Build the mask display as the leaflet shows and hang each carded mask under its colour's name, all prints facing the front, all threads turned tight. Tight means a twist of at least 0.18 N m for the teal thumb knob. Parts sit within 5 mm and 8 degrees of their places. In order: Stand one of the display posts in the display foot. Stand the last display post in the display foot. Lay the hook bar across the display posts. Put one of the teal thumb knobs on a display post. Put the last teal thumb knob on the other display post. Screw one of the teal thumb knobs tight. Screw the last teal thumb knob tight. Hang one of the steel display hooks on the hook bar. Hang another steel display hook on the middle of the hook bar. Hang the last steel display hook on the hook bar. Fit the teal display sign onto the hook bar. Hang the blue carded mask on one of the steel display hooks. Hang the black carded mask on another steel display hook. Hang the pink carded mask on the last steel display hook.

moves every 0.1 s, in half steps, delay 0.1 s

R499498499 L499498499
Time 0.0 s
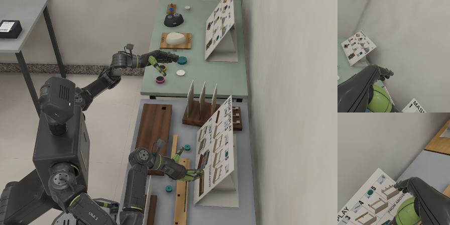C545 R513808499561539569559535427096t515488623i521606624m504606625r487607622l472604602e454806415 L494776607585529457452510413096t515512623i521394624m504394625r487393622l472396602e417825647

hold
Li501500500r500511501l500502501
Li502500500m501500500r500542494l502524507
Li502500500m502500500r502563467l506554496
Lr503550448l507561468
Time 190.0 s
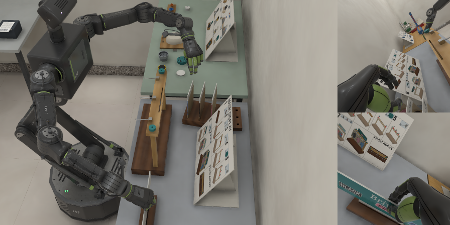C545 R468843475502599514600499491000t515539624i523553625m507553625r490542556l478541551e380781507 L518794621508594466478535591028t515475624i524432625m506432625r490460566l479461559e462773715

R497496503
hold
hold
R509486514
R522472529
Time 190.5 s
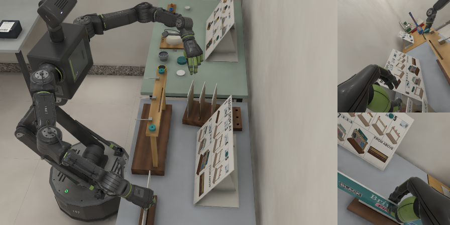C545 R468843476502599514600499490000t515539624i523553625m507553625r490542556l478541551e380780507 L518795621508594466478535591028t515475624i524432625m506432625r490460566l479461559e462773715

R537456545
R545446558e521468503
R548438566
R548434572
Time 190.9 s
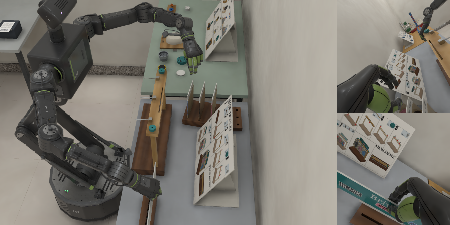C545 R479832488502599514600499491000t515539624i523553625m507553625r490542556l478541551e383774507 L518795621508594466478535591028t515475624i524432625m506432625r490460566l479461559e462773715

R544434573
R541432576
R534432578499500499500t502514495i499494498m498492496r500501500e522464512
R531432581e522458515
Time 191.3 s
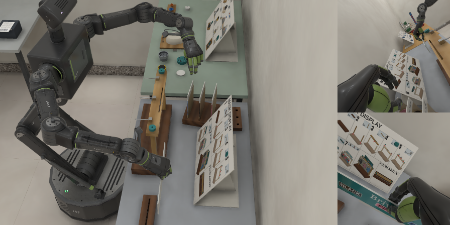C545 R487820501502599514600499491000t515539624i523553625m507553625r490542556l478541551e387767509 L518795621508594466478535591028t515475624i524432625m506432625r490460566l479461559e462773715

R526432581
R523432584501500499500
R517432584
R512432587
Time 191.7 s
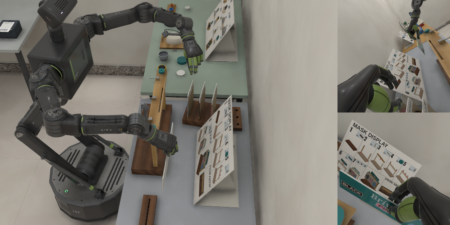C545 R493806519504599513600498490000t515539624i524553626m505553625r490543556l478541551e391759513 L518794621508594466478535591028t515475624i524432625m506432625r490460566l479461559e462773715

R508436589e519460520
R503436590e519456523
R499438592499500499500e516458523
R495442594e515460525
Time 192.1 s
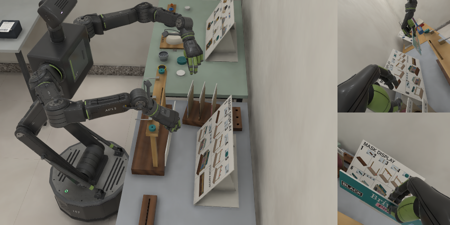C545 R495792538504599513600497490000t515539624i524553626m505553625r490543556l478541551e394750517 L518794621508594466478535591028t515475624i524432625m506432625r490460566l479461559e462773715

R489448594i498492497m500493496
R482450595
R477454596501502499500
R473458597
